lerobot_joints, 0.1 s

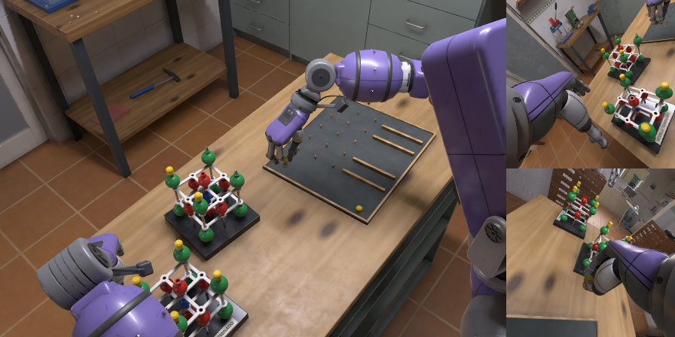R joints 92 75 -68 91 111 -62 -46, 498 -337 161, 2 3 -100, 58 82 4, 7, tips 15 34 124, 24 55 125, 7 58 125, -10 42 56. L joints 102 25 -44 61 75 -86 -24, 645 132 276, 0 0 -100, -62 79 0, 96, tips 15 12 123, 21 -106 124, 4 -106 125, -13 -107 122. Torso joints 459. Base. Camera 246 419 978, 28 -63 -73, -93 -35 -6
{"right_j1.pos": 91.6, "right_j2.pos": 74.5, "right_j3.pos": -68.2, "right_j4.pos": 91.3, "right_j5.pos": 111.4, "right_j6.pos": -62.3, "right_j7.pos": -45.6, "right_grip.pos": 7, "right_thumb_x.pos": 15.4, "right_thumb_y.pos": 34.1, "right_thumb_z.pos": 123.9, "right_index_x.pos": 24.1, "right_index_y.pos": 54.8, "right_index_z.pos": 125.4, "right_middle_x.pos": 6.7, "right_middle_y.pos": 57.6, "right_middle_z.pos": 125.4, "right_ring_x.pos": -9.9, "right_ring_y.pos": 42.5, "right_ring_z.pos": 55.8, "left_j1.pos": 102.1, "left_j2.pos": 24.9, "left_j3.pos": -44.4, "left_j4.pos": 61.4, "left_j5.pos": 74.7, "left_j6.pos": -85.9, "left_j7.pos": -24.1, "left_grip.pos": 100, "left_thumb_x.pos": 15.1, "left_thumb_y.pos": 12.0, "left_thumb_z.pos": 123.1, "left_index_x.pos": 21.1, "left_index_y.pos": -105.7, "left_index_z.pos": 124.2, "left_middle_x.pos": 4.0, "left_middle_y.pos": -106.2, "left_middle_z.pos": 125.3, "left_ring_x.pos": -12.5, "left_ring_y.pos": -106.9, "left_ring_z.pos": 121.5, "t1.pos": 459.4, "forward.pos": 0.0, "left.pos": 0.0, "turn_left.pos": 0.0}

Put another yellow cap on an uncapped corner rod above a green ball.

{"right_j1.pos": 95.5, "right_j2.pos": 66.8, "right_j3.pos": -67.2, "right_j4.pos": 84.3, "right_j5.pos": 105.6, "right_j6.pos": -63.5, "right_j7.pos": -37.3, "right_grip.pos": 0, "right_thumb_x.pos": 15.9, "right_thumb_y.pos": 44.7, "right_thumb_z.pos": 120.8, "right_index_x.pos": 22.8, "right_index_y.pos": 49.6, "right_index_z.pos": 123.6, "right_middle_x.pos": 6.3, "right_middle_y.pos": 51.7, "right_middle_z.pos": 122.6, "right_ring_x.pos": -9.9, "right_ring_y.pos": 42.5, "right_ring_z.pos": 55.7, "left_j1.pos": 102.1, "left_j2.pos": 24.9, "left_j3.pos": -44.3, "left_j4.pos": 61.4, "left_j5.pos": 74.8, "left_j6.pos": -86.0, "left_j7.pos": -24.1, "left_grip.pos": 100, "left_thumb_x.pos": 15.1, "left_thumb_y.pos": 12.0, "left_thumb_z.pos": 123.1, "left_index_x.pos": 21.1, "left_index_y.pos": -105.7, "left_index_z.pos": 124.2, "left_middle_x.pos": 4.0, "left_middle_y.pos": -106.2, "left_middle_z.pos": 125.3, "left_ring_x.pos": -12.5, "left_ring_y.pos": -106.9, "left_ring_z.pos": 121.5, "t1.pos": 459.4, "forward.pos": 0.0, "left.pos": 0.0, "turn_left.pos": 0.0}
